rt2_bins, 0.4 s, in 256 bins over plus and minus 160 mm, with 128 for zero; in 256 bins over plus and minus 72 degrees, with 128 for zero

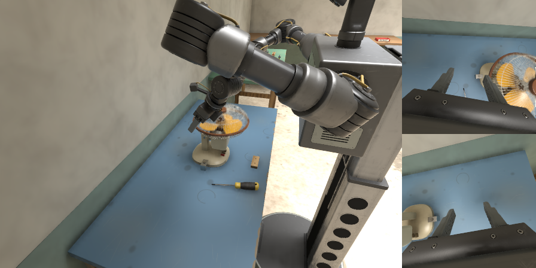R 520 -384 214, 54 5 -84, 9 -100 -1, 66. L 487 146 309, 55 -12 -83, -21 -98 0, 68. Base. Camera 206 800 728, 32 -78 -55, -93 -36 -3

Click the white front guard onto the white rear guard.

0 128 128 128 128 128 128 103 144 183 83 128 129 136 98 128 128 128
